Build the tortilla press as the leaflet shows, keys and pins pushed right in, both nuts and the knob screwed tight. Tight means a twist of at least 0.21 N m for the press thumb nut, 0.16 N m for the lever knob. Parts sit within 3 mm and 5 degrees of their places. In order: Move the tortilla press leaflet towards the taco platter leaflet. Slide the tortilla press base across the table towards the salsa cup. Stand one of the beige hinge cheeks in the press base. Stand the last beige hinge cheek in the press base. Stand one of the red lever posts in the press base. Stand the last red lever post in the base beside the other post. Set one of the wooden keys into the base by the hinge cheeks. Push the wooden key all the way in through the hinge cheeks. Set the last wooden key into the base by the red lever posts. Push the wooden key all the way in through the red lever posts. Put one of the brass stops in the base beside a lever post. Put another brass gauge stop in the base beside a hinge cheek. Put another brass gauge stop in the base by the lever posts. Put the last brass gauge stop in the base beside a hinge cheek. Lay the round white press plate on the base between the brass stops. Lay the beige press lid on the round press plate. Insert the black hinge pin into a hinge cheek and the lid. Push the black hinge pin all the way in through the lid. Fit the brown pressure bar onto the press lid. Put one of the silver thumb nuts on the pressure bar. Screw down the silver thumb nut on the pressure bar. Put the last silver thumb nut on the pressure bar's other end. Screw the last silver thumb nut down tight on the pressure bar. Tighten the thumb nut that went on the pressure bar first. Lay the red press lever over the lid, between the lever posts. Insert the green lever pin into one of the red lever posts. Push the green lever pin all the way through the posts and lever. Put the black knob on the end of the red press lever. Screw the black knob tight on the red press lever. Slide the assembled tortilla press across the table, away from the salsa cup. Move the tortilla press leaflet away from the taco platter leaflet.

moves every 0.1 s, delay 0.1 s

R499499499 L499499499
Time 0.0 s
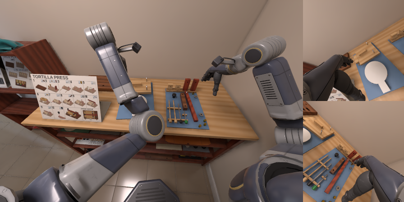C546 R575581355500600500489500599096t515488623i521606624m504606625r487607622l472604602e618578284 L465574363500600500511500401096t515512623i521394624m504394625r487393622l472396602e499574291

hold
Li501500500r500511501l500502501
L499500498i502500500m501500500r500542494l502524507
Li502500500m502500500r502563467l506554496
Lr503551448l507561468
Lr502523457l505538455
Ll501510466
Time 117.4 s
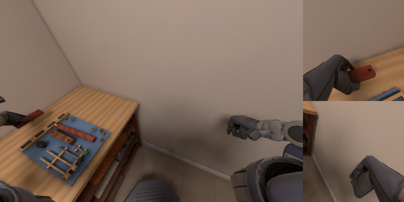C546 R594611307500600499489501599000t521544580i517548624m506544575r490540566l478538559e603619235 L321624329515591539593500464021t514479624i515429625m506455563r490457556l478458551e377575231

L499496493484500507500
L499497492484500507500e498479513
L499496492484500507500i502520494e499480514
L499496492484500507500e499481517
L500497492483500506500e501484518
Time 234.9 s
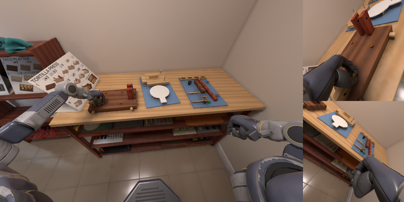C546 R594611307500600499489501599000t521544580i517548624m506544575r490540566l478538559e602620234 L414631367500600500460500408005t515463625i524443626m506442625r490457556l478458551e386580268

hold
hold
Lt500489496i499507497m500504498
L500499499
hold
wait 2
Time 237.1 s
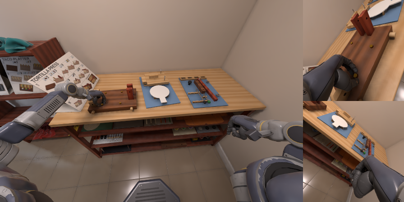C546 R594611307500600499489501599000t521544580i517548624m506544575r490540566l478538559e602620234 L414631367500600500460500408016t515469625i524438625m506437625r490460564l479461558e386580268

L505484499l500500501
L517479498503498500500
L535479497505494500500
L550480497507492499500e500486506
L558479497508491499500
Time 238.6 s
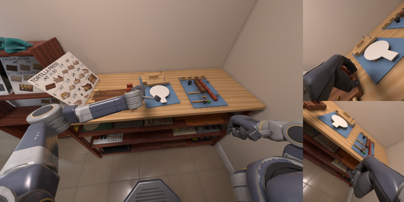C546 R594611307500600499489501599000t521544580i517548624m506544575r490540566l478538559e602620234 L493615367495593536502536407022t515472625i523434625m507434625r490460566l479461560e424580303

L560516496509491499500e569513513
L557517496508491499500e570511506
L547514496507492499500e559507500
L533509496505495499500
L518505497503498499500
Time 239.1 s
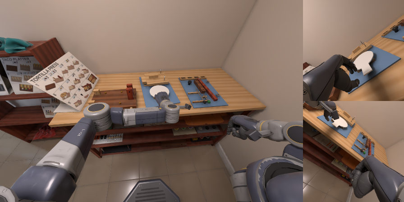C546 R594612307500600499489501599000t521544580i517548624m506544575r490540566l478538559e601620234 L522623366489587548517549415022t515472625i523434625m507434625r490460566l479461560e456585306

L506502499
L500500499500500500500
L499499499
hold
L499502501504500501500
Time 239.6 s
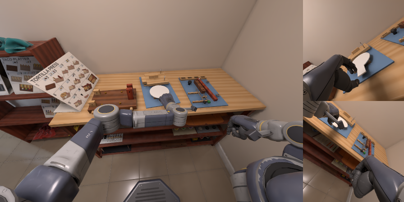C546 R594611307500600499489501599000t521544580i517548624m506544575r490540566l478538559e601620234 L526624366489587549519550415022t515472625i523434625m507434625r490460566l479461560e459585306

L499508503511500502500
L499515504517500503500
L499519506521499504500
L499519508522499504500e520514490
L499516508521500504500e521513489
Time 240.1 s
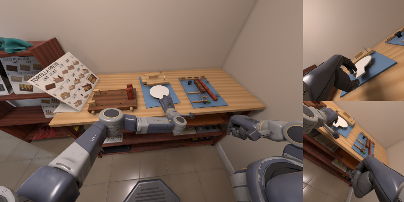C546 R594611307500600499489501599000t521544580i517548624m506544575r490540566l478538559e601620234 L525631370483570570516572432022t515472625i523434625m507434625r490460566l479461560e465592303

L498510511515501503500e515510491
L496505515e508504496
L494501518
L495500516t500498500
L497499511t500494500i500504500m500505500
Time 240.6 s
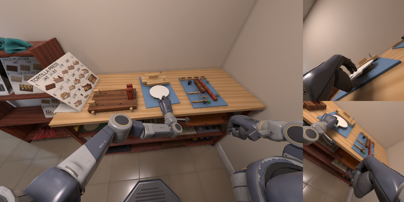C546 R594612307500600499489501599000t521544580i517548624m506544575r490540566l478538559e601620234 L524635378481556581512583446022t515472625i523434625m507434625r490460566l479461560e469594300

hold
Lt500499500i500505500m500505500
Li500505500m500505500
Li500505500m500505500
Li500505500m500505500
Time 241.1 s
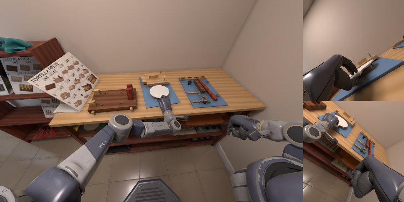C546 R594612307500600499489501599000t521544580i517548624m506544575r490540566l478538559e601620234 L523635381481556581512583445013t515469625i523441625m507441625r490460566l479461560e470594300

Li500505500m500505500
Li500505500m500505500
Li500506500m499500500
Lt501490498i500502499m499503498
L499500499t502480494i498506497m499507496r500500497l500500497
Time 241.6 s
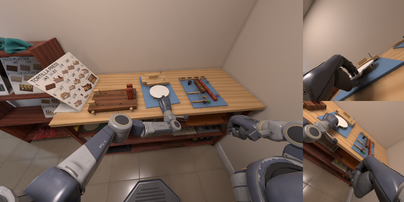C546 R594612307500600499489501599000t521544580i517548624m506544575r490540566l478538559e601620234 L523635381481556581512583445010t515471625i524446626m506445626r490460566l479461560e470594300

Lt503472489i497510494m499511494l501500497
Lt503473489i497512494m499512493r500500497
Lt503474490i498511495m499513493r500500497l501499498
Ll500500498
Lt503476491r500500497l500500498
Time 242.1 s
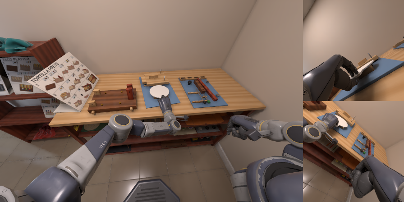C546 R594612307500600499489501599000t521544580i517548624m506544575r490540566l478538559e601620234 L523634381481555581512583446006t515467624i524446625m506445625r490460562l479460556e470594300

Lr500500497l500500498
L499496499500499500500
L499489500503499500500r500499497l500499498
L499482501507500501500
L498477502510501502500
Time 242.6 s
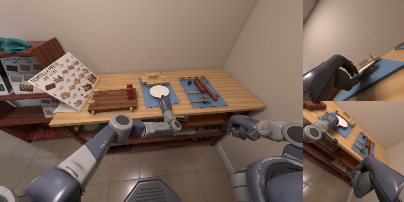C546 R594612307500600499489501599000t521544580i517548624m506544575r490540566l478538559e601620234 L523631381480551583512586450003t515465624i524447625m505446625r490459558l479460553e470593301

L498472505511500502500t502479492i497512495r499499499l500499498
L497467509510500502500
L497465512508500501500e499484507
L496465515505500501500t502483493i496513494m500513493r500498499
L495467517503500501500
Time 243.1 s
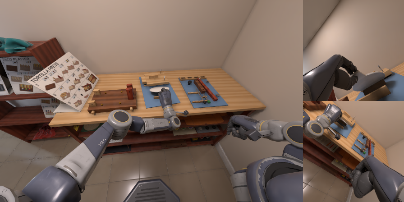C546 R594611307500600499489501599000t521544580i517548624m506544575r490540566l478538559e602620234 L522614386479536591508593465000t515461622i524446625m505446625r490458556l478458551e469587304

L494468517
L496473512
L497478505
L499486501t501485494i498515493m496514491
hold
